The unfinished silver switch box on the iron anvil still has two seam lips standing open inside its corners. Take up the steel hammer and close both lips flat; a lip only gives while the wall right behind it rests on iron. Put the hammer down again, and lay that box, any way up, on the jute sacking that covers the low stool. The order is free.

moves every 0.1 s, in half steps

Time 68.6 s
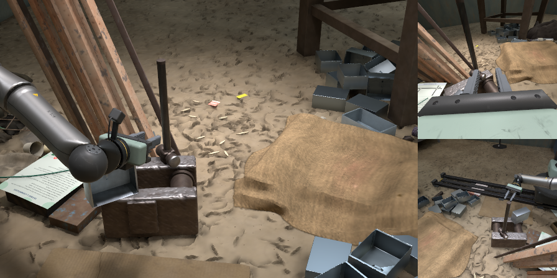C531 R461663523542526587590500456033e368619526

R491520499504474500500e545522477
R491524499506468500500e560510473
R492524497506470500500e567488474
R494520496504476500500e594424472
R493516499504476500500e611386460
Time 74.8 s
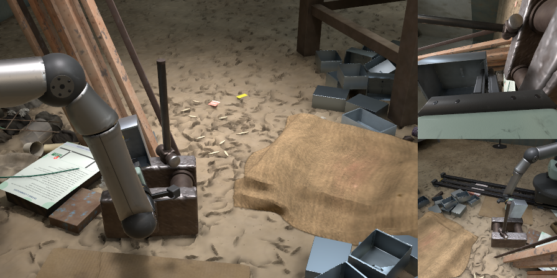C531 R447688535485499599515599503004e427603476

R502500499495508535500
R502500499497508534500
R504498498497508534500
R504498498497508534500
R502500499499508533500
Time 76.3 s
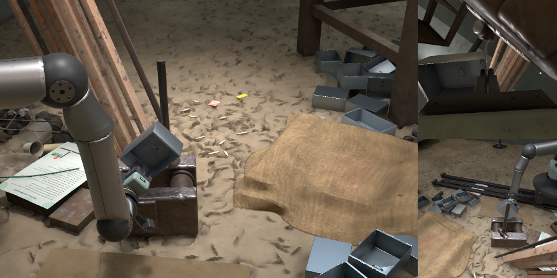C531 R450688534511499599425565509004e430599468

R504500498505508533500
R502500499505508533500
R501502497505508533500
R503502497507510532500
R504504498509508531500
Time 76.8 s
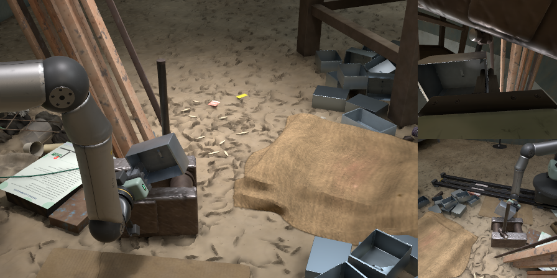C531 R450689534519499598409537518004e431600465

R502506499509508531500
R502504499507508532500
R501504497507508534500
R503504497509508531500
R503508497507508527500
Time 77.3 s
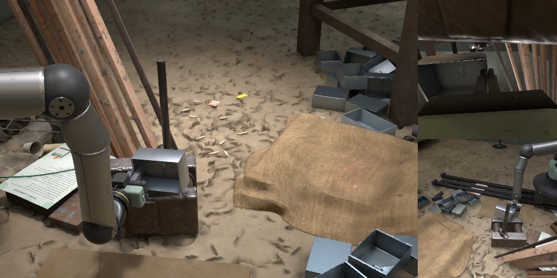C531 R451691533527499596404505527004e432602461

R502512499504506516500
R500516500
R500510500
hold
hold
hold
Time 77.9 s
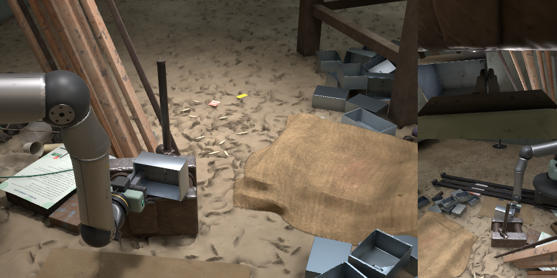C531 R451693533529500596404500529004e432604460

R499506503
R500512506
R500510504500500500500
R499508503
R500506500
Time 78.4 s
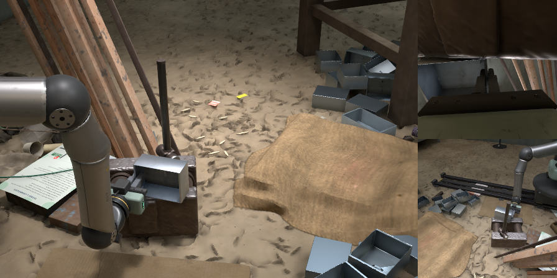C531 R451696534529500596404500529004e432607461

R500504500
hold
R500500500
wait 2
R500500500500500500529
hold
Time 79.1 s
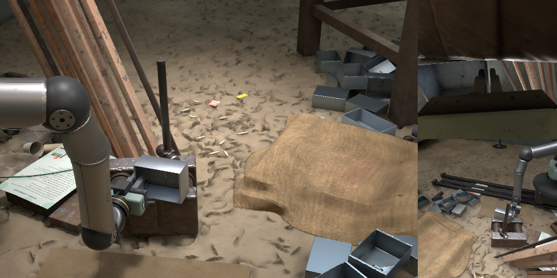C531 R451696534529500596404500529027e432607461

hold
hold
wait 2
R498500494
R495500483
R492500471
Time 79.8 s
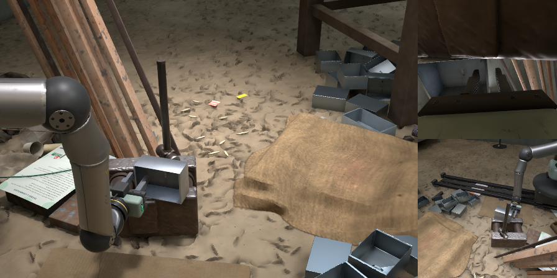C531 R450696531529500596404500529033e432607460

R489500463e505498476
R488500462e505498476
R488500462e504498479
R491500473e503498486
R497500488e501500493
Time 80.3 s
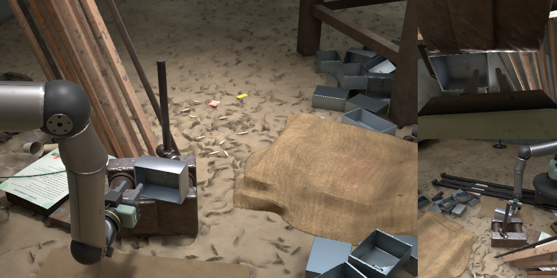C531 R447696523529500596404500529033e433606455

hold
hold
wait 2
R497488499497500493500
R496472495491502484500
R493458494488506477500
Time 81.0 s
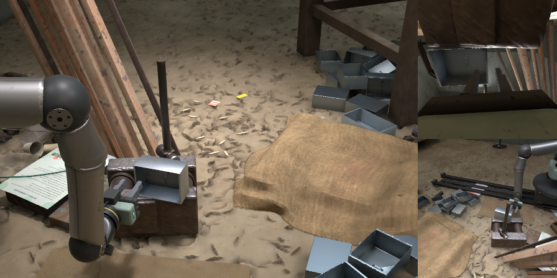C531 R447694522529500596404505529033e433603455

R491450495486506471500
R493446494484506468500
R492446492484506468500
R491448495483506468500
R491450499483506468513
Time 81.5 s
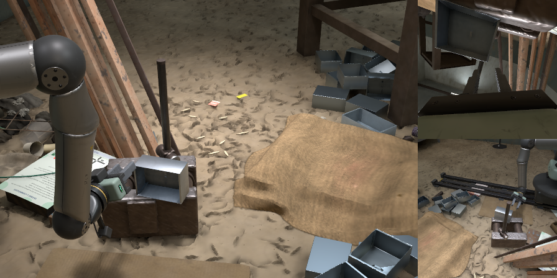C531 R445679520537506593414539532033e433586458

R491452504483504468500
R492456506483504468500
R493460509483504468500
R494462511481504469500
R493462514480504472500
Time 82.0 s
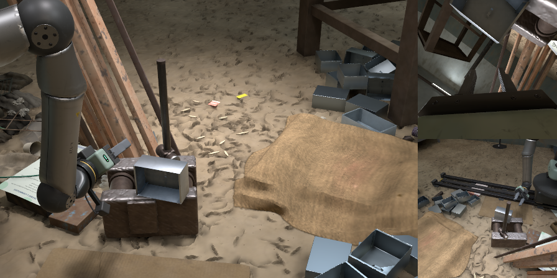C531 R443668522542509590429566526046e428571465

R492464516480502472500
R492466516481502469500
R493466514481504469500
R494466516480504472500
R494466516480504472500e471458525
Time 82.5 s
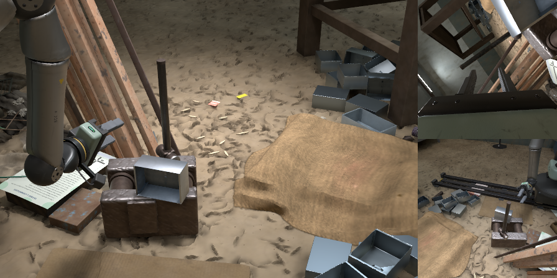C531 R440657526549514586455588511046e420558474

R494468516479502470500e471462523
R496470517479502470500
R497472519478502472500
R500474520478502472500
R500476520478502472500
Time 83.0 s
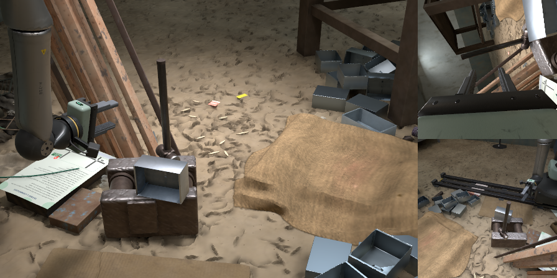C531 R439649531555517582481598492046e411548481

R500478522476502473500
R502482521474500474500
R502484521474500474500
R503484523476500473500
R504484524476500473500
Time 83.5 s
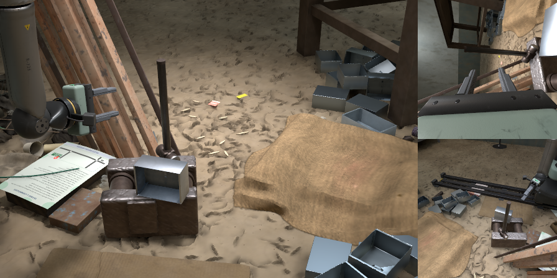C531 R440644537560521577507595468046e400541489

R505484522475502476500
R505484522475502476500e465478515
R507484523474500474500
R507486523472498475500
R510486524473500477500
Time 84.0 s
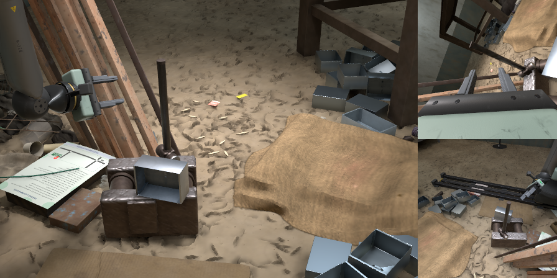C531 R442639543565525572529579446046e390536494

R514490522473500477500
R516492524473498477500
R521492524473498477500
R523492523471498477500
R523494525472498479500
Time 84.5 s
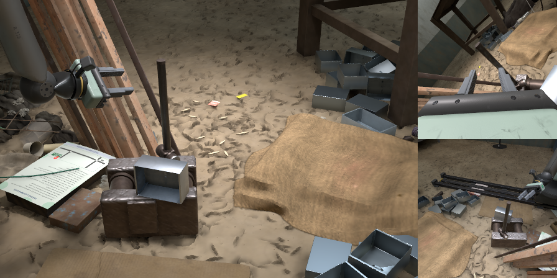C531 R447637550570527566545554429046e381534499

R525496524472498479500
R529498523469498478500e484506518
R529498523470498480500e478510524
R529500523470498480500e460518538
R528498525472498479500e450526547
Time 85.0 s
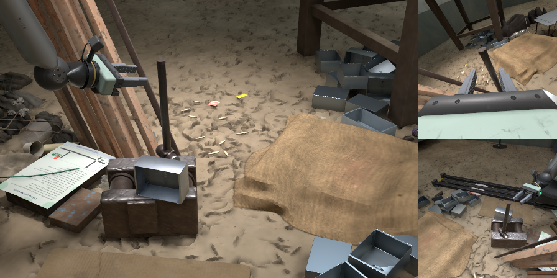C531 R454636557575531559555522419046e374537506

R530498525474498480500e453530543
R532502526479498485500e463536541
R535506527485500489500e472540537
R537510528e486544534
R540516529497500499500e495548530
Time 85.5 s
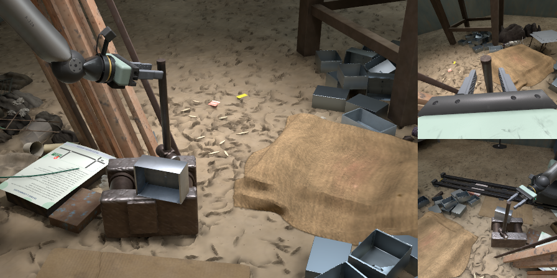C531 R464637564578531555558501418046e365548517

R540516529e500548526
R537516528e505546522
R533512523e510536513
R524510516
R512506508
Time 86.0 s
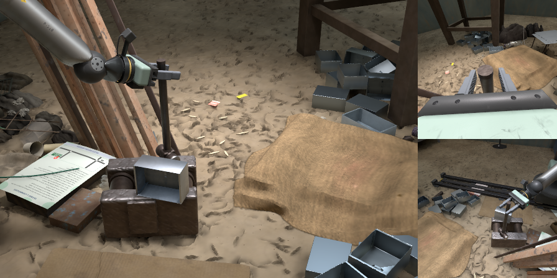C531 R474641571578531555558500418046e367558522

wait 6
R498500501
hold
hold
hold
R500500500500500500460
